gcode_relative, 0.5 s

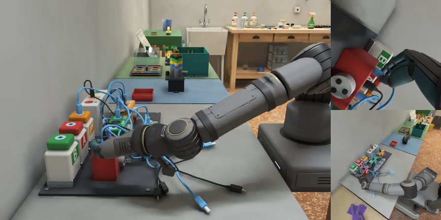R 622 206 97, 47 -84 -28, 87 49 -1, 6, tips 10 32 104, 15 53 106, 1 49 105. Base. Camera 476 863 415, 0 -94 -33, -100 0 0

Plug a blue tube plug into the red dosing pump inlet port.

G91 G1 X2.0 Y1.1 Z6.2 A0.0 B0.0 C0.0 S0.0
